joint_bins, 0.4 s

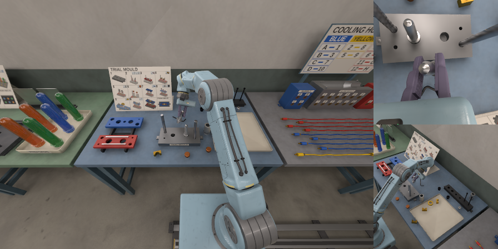R joints -15 49 5 66 -28 130 -42, 544 222 137, -68 16 -72, -9 95 29, 18. Torso joints 429. Base. Head 0 47. Camera 20 185 616, 68 0 -73, 0 -100 0

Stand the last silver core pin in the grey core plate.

112 131 118 151 149 156 179 0 128 128 128 128 128 128
